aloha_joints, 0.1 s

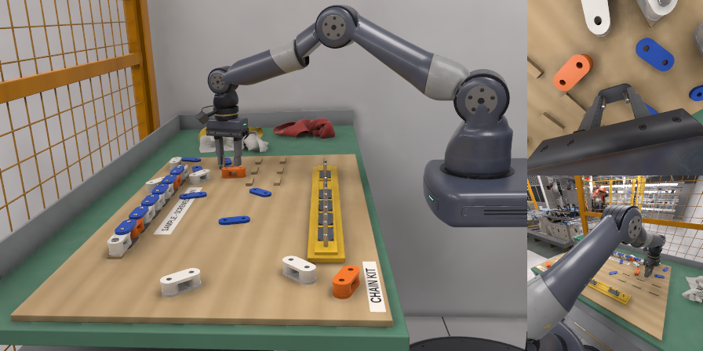R joints 14 68 39 0 73 -83, 680 -160 37, 0 0 -100, 93 -36 0, 45. Torso joints 505. Base. Camera 398 1256 422, 13 -95 -29, -99 -12 -5
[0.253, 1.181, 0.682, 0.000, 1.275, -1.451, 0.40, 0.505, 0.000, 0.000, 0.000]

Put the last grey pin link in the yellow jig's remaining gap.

[0.253, 1.162, 0.673, -0.001, 1.303, -1.451, 0.32, 0.505, 0.000, 0.000, 0.000]
